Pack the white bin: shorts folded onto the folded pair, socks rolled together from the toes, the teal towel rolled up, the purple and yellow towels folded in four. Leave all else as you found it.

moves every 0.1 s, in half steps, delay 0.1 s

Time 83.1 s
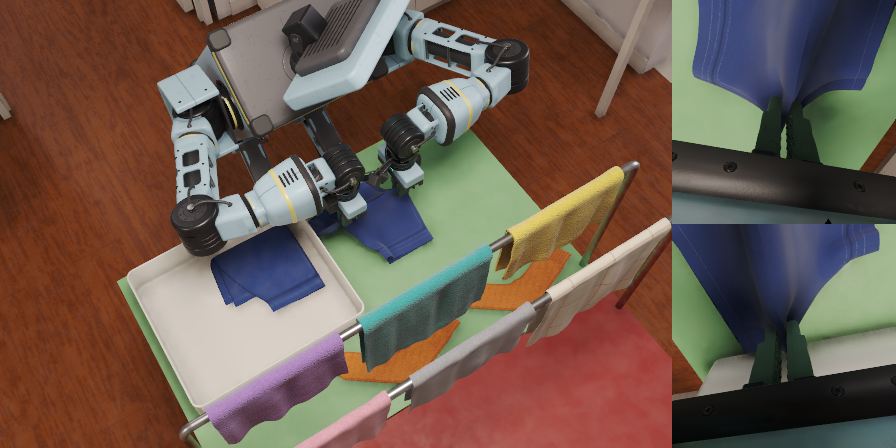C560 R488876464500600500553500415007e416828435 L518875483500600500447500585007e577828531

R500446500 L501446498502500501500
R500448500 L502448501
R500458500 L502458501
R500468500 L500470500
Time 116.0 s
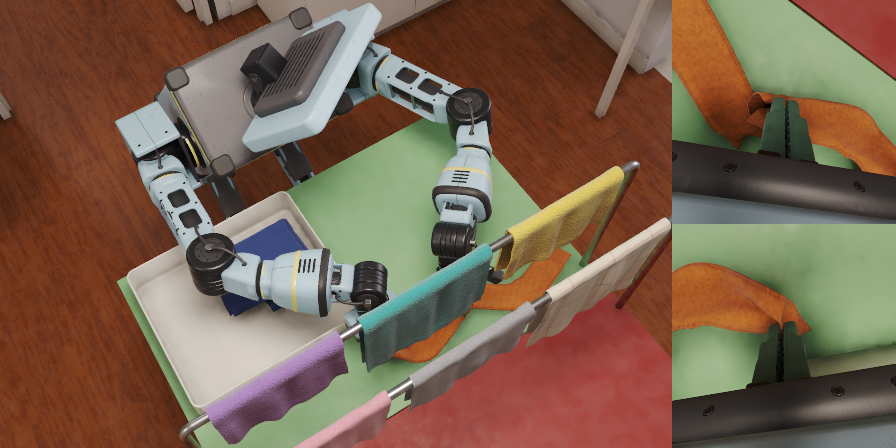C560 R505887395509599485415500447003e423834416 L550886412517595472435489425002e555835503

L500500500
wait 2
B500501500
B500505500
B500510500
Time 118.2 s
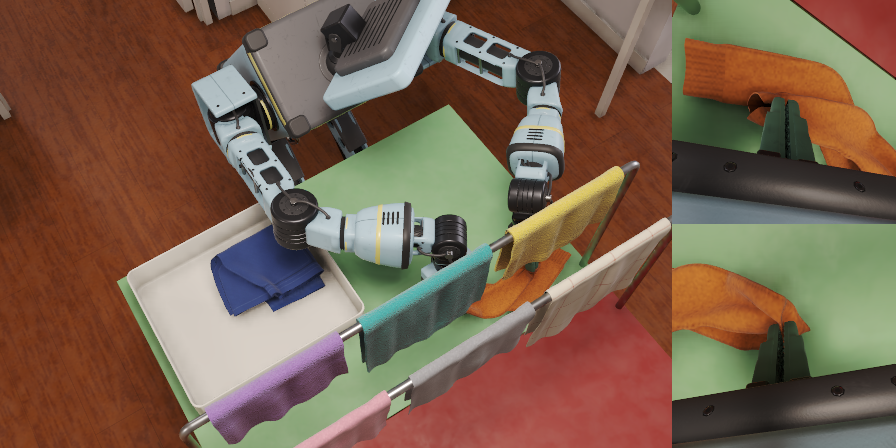C560 R545887421509599485415500447003e464834441 L590886437517595472435489425002e596835528

B500508500
hold
hold
hold
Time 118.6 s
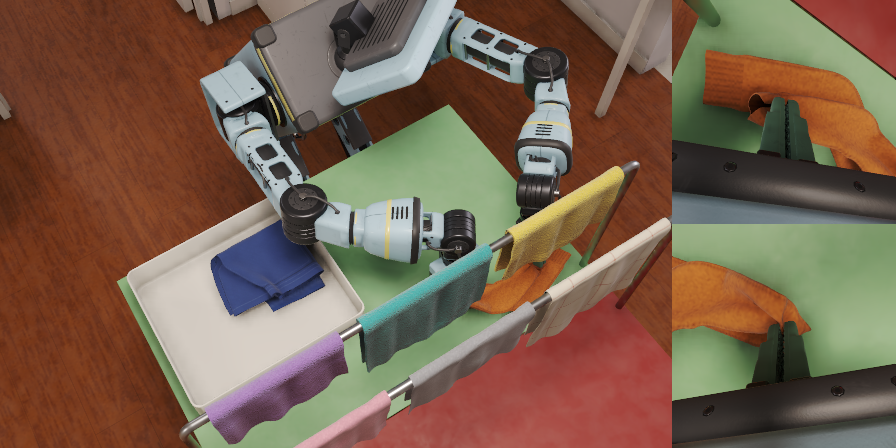C560 R549887423509599485415500447003e467834444 L594886440517595472435489425002e599835530

hold
hold
hold
hold
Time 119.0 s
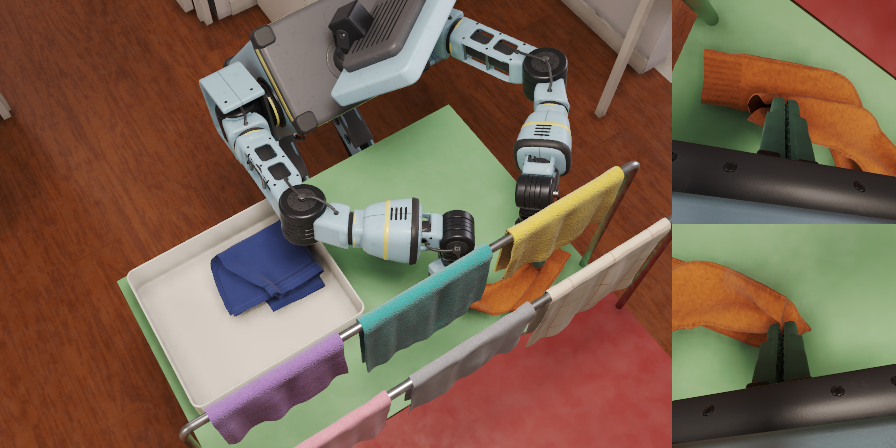C560 R548887422509599485415500447003e467834443 L594886439517595472435490425002e599835530

R506500501 L506500501
R513500501498500499500 L513500501
R519500502 L522502501
R523502502496500498500 L528502502
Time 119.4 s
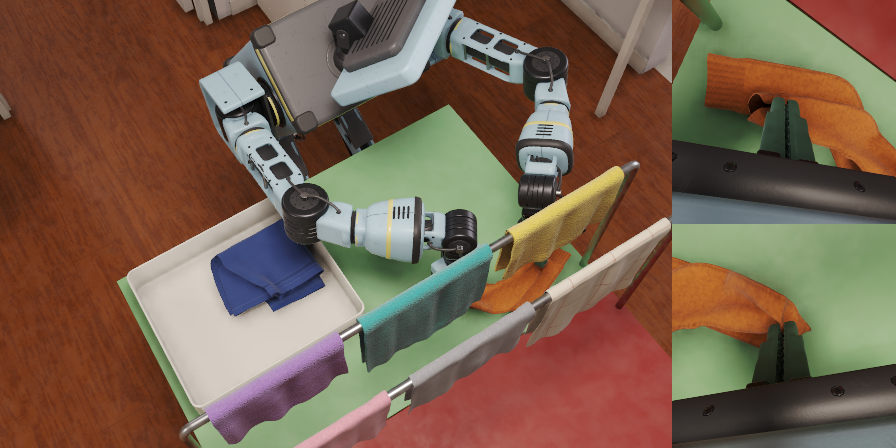C560 R550887423509598485415500447003e468834444 L595886440517595472435489425002e599835530

R527502503 L530502502498500499500
R526502505496500498500 L529502504
R527504508495500496500 L526504505499500497500
R525508507495500496500 L525508509
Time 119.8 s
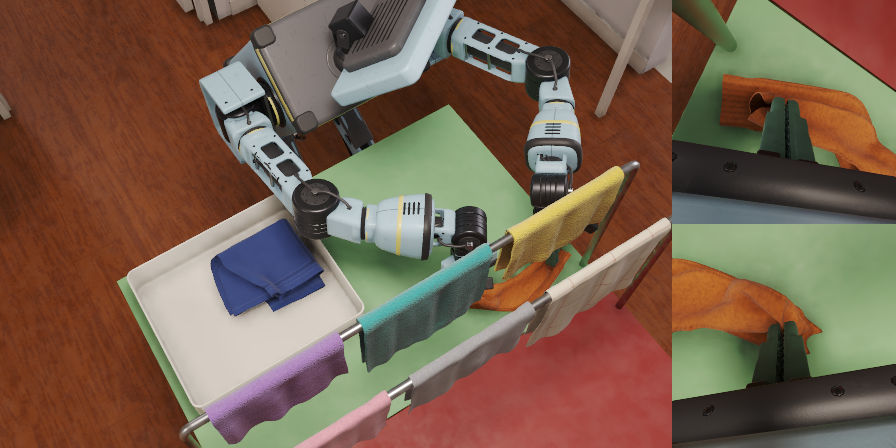C560 R556888424511598483415500447003e473835447 L602886440517594471435489425002e601837532

R516516509500500500500 L519514511
R508522512504500502500 L511520514
R502524514505500502500 L502522514
R498524514 L498522514
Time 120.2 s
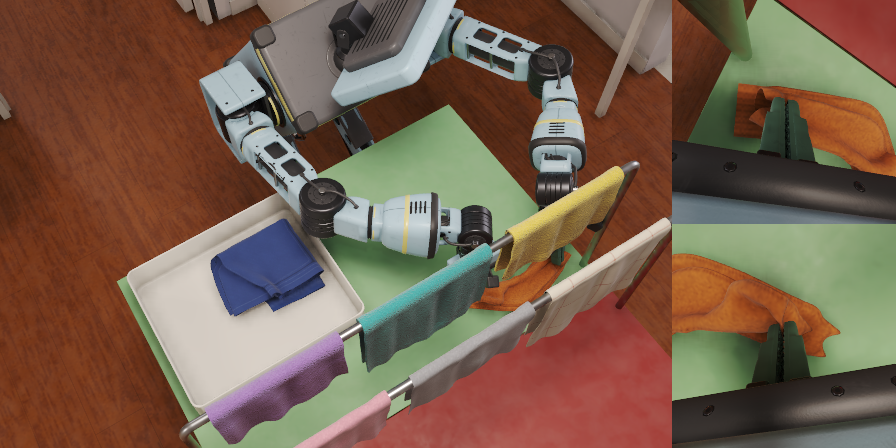C560 R559891426511598483415500447003e477837449 L605890443518594471435490425002e603838535

R494518513503500503500 L495518511
R494512508 L496512509
R498508505 L498506505
hold
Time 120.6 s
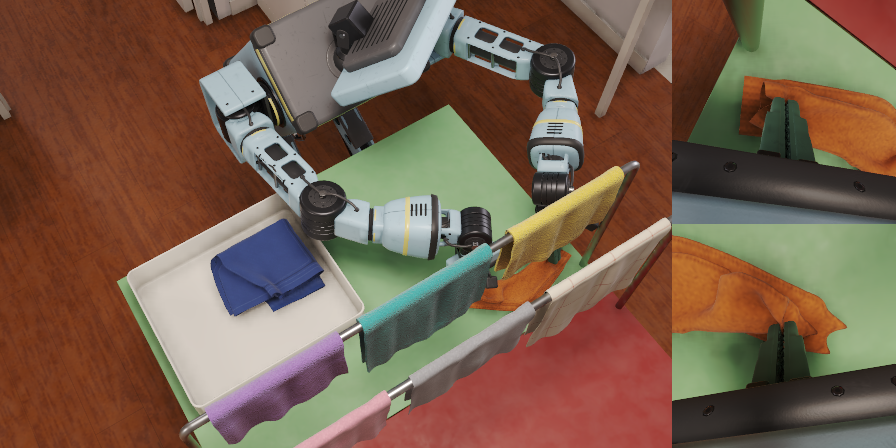C560 R558895429509598485415500447003e477839449 L604893445518594471435490425002e605840537

hold
hold
R500498500500500500515 L500498500500500500516
R500496500500500500531 L500496500500500500532
R500494500 L500496500
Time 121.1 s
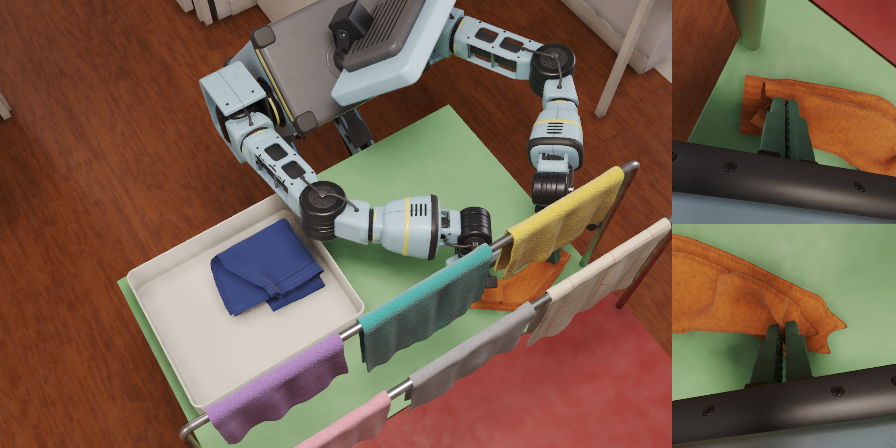C560 R558895429509598485415500447012e476840449 L604893445518594471435490425009e605840537

R501494498 L500496500
hold
hold
hold
R499488502503508499500 L499486502500502500500e500486504
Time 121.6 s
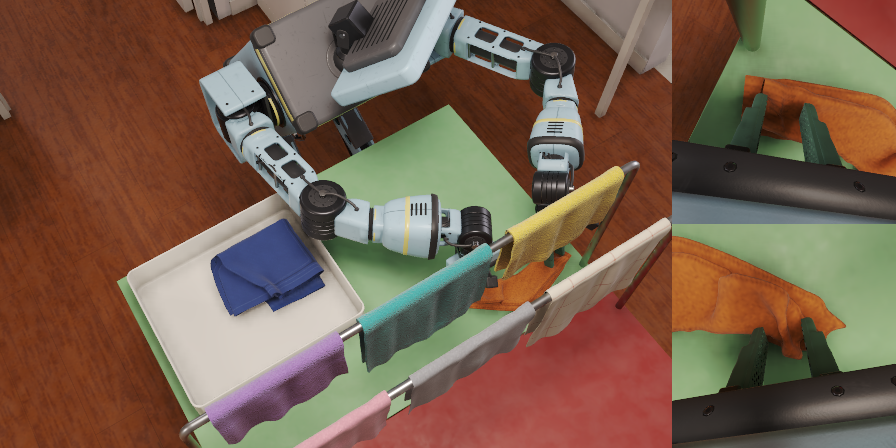C560 R558894428509598485415500447034e477839449 L604892445518594471435490425034e605840537

R498476504504514500506 L498470505502506501500
R498468504504520500500 L494452513506508501500
R498470504505526498500e508480506 L490446522509510500500
R501478503506528496500 L484452535508514501500
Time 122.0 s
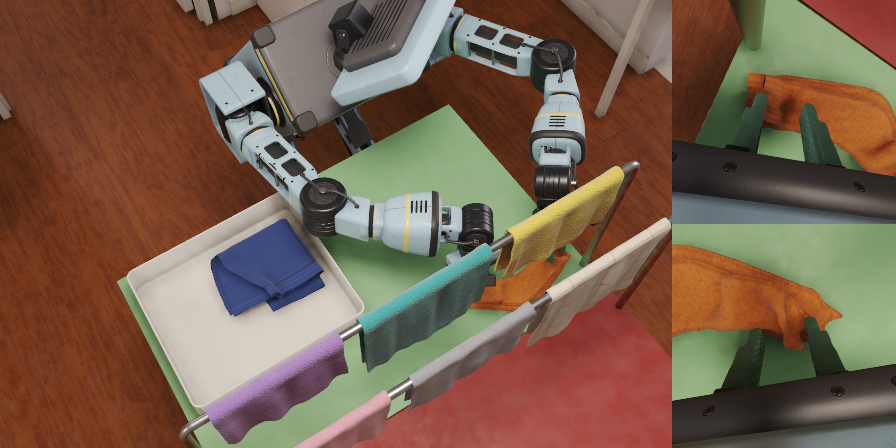C560 R558890429508599487410501456040e477837449 L604886447517595473432491427034e605836538

R503486499504528495500 L482464549510516502500
R504490500502524496500 L484470561510516502500e518478543
R504492500502520496503 L483474567508514501500
R503494499502520496500 L481478571508510501500
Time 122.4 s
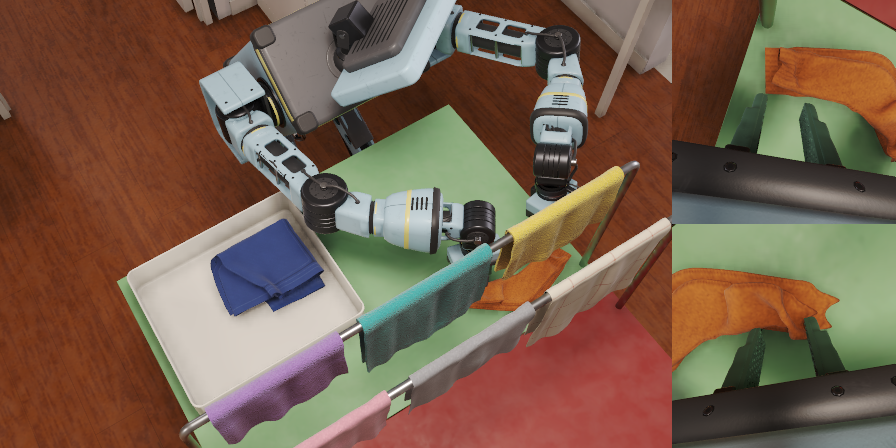C560 R558886429508599489403505475040e478835450 L600877457513596477424495435034e608831545

R503494499503518497500 L481478571508510501500
R503496499503516499500 L482480569506510501500
R503496499501514498500 L482480569506508501500
R504496500502514496500 L481480571506508501500e512486551
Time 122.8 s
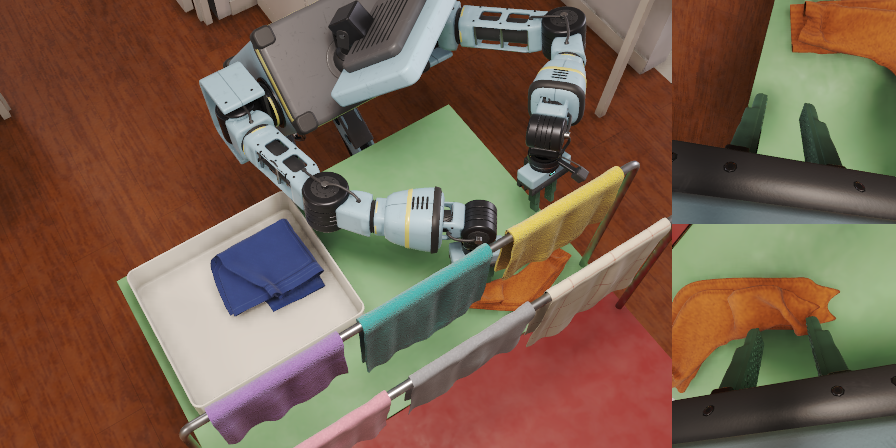C560 R559885429508599490401507489043e479835451 L596873472511597481419498442034e612829556

R503496497502514496500 L482480569506508501500
R503498499501510498500 L486484555505506502500
R503500499500508500500 L492490538504504502500
R503500499500504500500 L495496520
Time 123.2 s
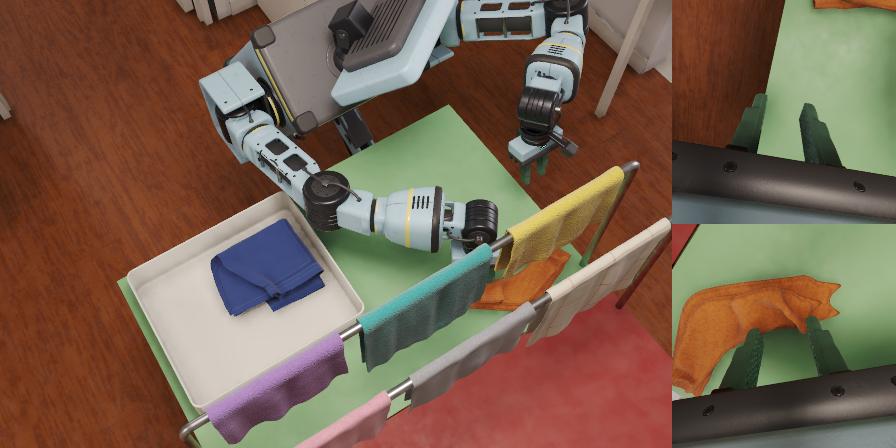C560 R560884429509599490400509498043e479835451 L592868487510598484416500446034e614827566

hold
hold
hold
R495494502500496500500 L507504484500498500500
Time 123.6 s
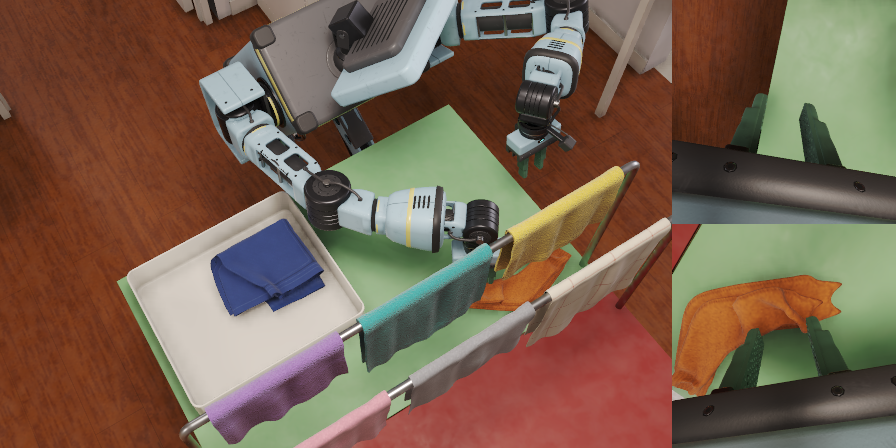C560 R560884429509599490400509500043e480835452 L592868489509598484415500447034e615827568

R489488504497490501503 L515510463500496500503
R476480505497484501500 L522518442499492502500
R463474505497478501500 L528524427497488501504
R448468509496474500500e438470468 L531526422496486500500e484506442
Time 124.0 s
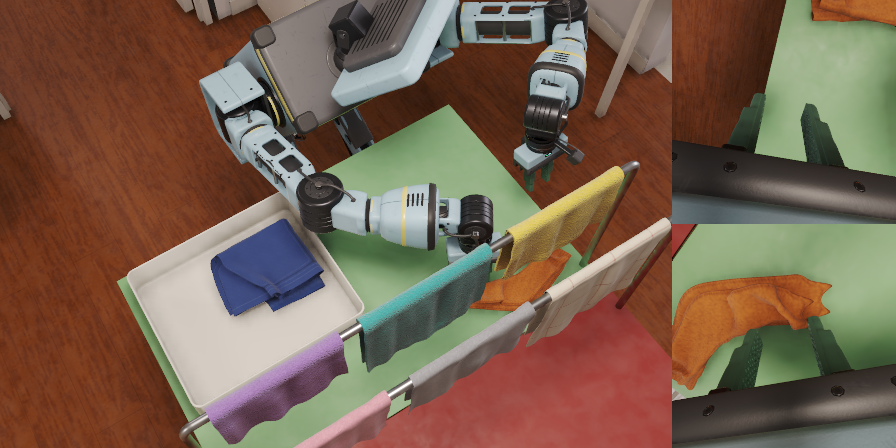C560 R556881430510599489401509491046e476833449 L596871480509598485418499443039e614828562

R435466513495474502505 L528528423496484500500e481506441
R425466515497476501500 L525526430496484500500e481510445
R421468515498476499500 L521526439497486501500e480510452
R419468514497478497500 L514522449497488501500
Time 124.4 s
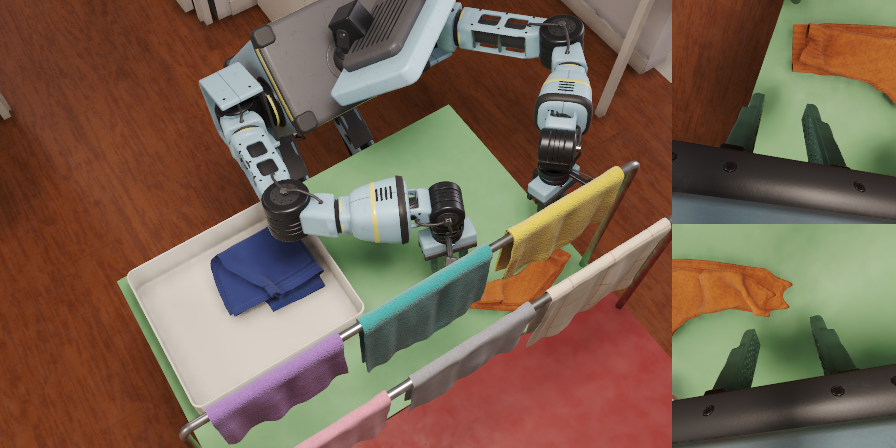C560 R542873432513598487405508471051e460827442 L602876464510598484425497434039e610830549

R416474515499482497504 L509520460499492502500
R416474515499486497500 L508516467499492502500
R416478515499486497500e408492489 L506518472499492502500
R415480514501486498500e410492495 L504516476499494502500
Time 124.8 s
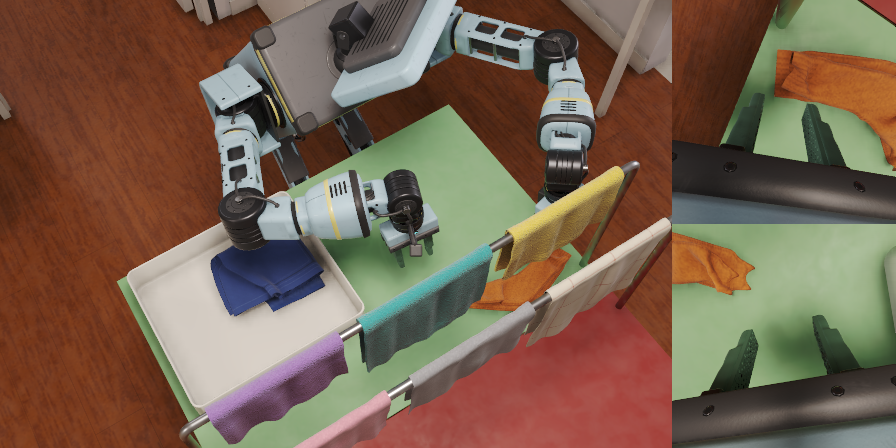C560 R524867435518597486410510459055e440825437 L604881455510598484430495429039e606833541

R415480514501488498504 L505514480502494501500
R415482512499488497500 L502516481502494501500
R419484514501488498500 L501514483499494502500
R433486512501492498500 L501508487499496502500
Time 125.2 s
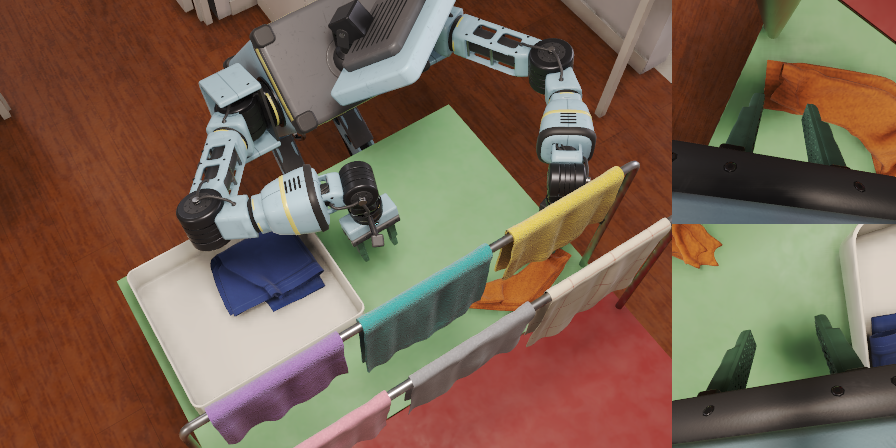C560 R505862438522597487414512450059e420825436 L604884450509599486433495426039e603834535

R453490507501494498500 L501506492500496500500
R476494505
hold
hold
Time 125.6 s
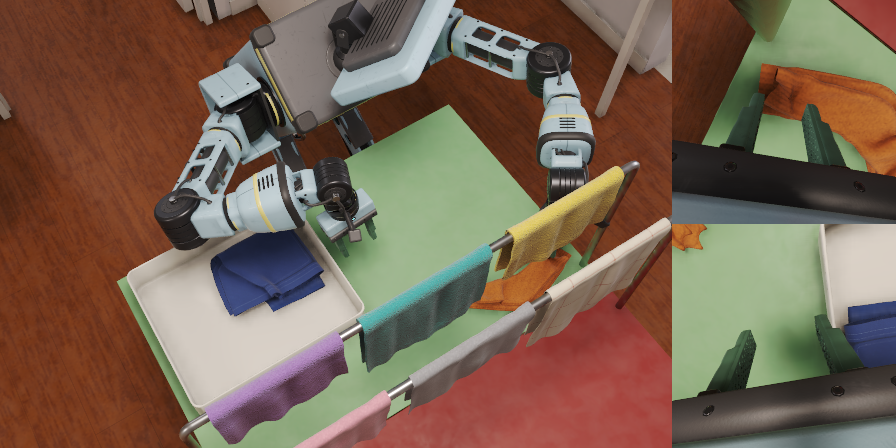C560 R496860439523596488417513446059e409826438 L604885449509599486435495424039e601835533

hold
L496512494502500501504
L493522486504500502506
L492526483504500502500
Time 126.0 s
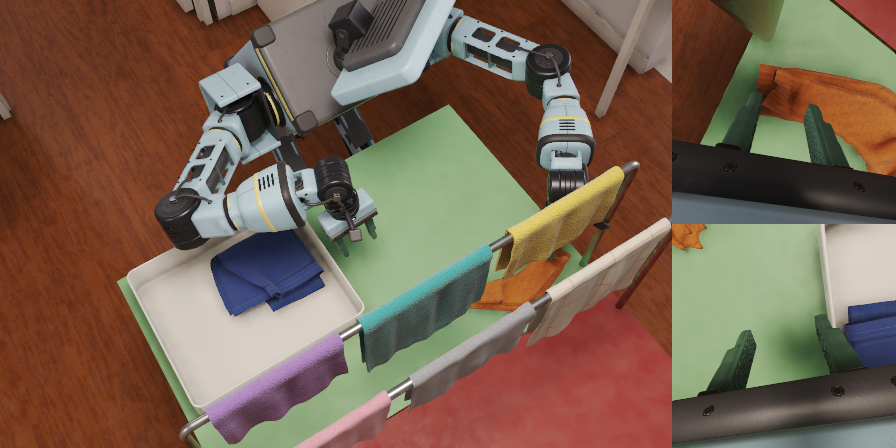C560 R496860439523597488417513447059e409826438 L604887448509599486435495424045e601836533

L492524483503500503500
L492526483503500503500
L491524485504500502500
L495514491
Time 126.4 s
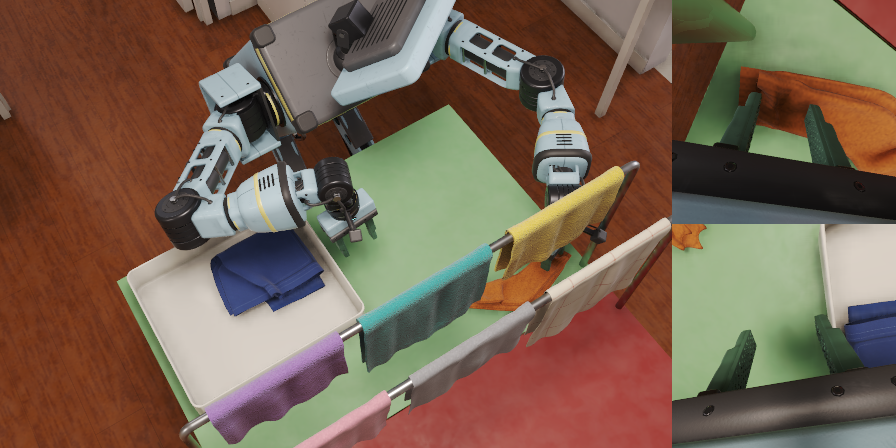C560 R496860439523597488416513447059e409826438 L602893444506599489435496424045e597839528

L499506497500500500503
hold
hold
L500498500500500500497
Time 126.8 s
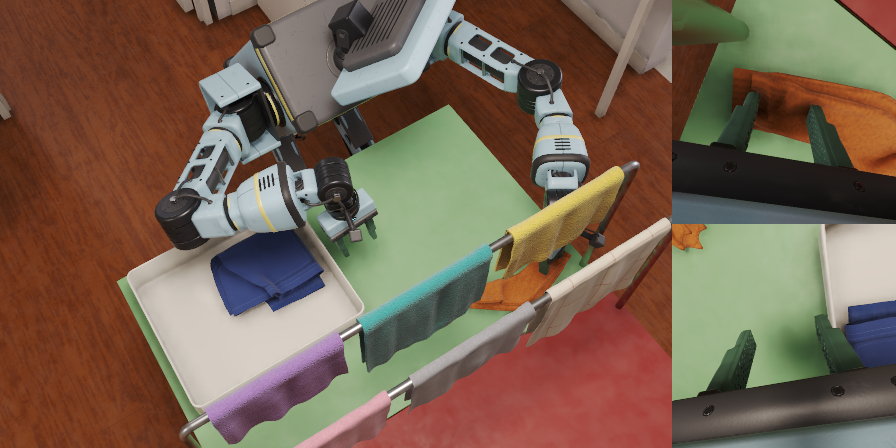C560 R496860439523597488417513447059e409826438 L602894443506599490435496424048e596840526

hold
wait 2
L500502500
L500506500
L500508500500500500503
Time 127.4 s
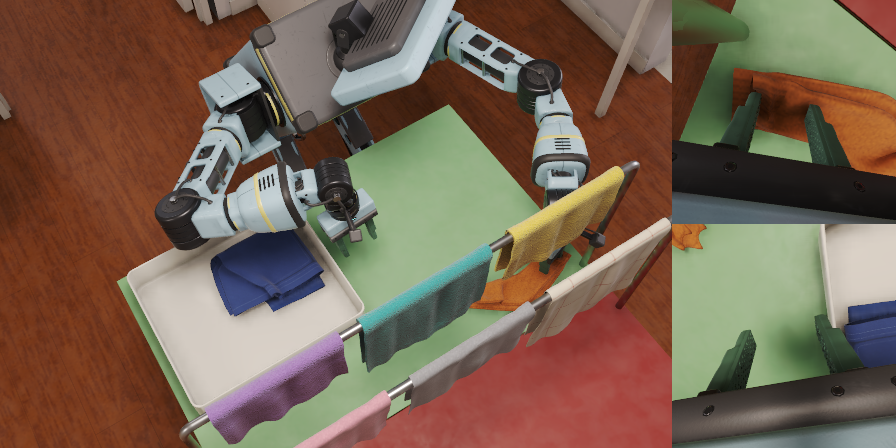C560 R496860439523597488417513447059e409826438 L602894443506599490435496424045e596840526

L501508498
L501508498
L500510500500500500497
L500510500
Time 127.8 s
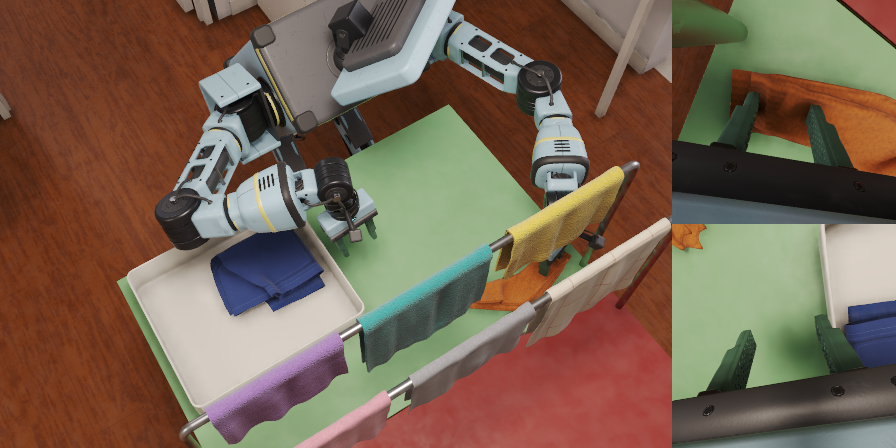C560 R496860439523597488417513447059e409826438 L602895443506599490435496424048e596841526

hold
hold
hold
L501510498
L501510498500500500503
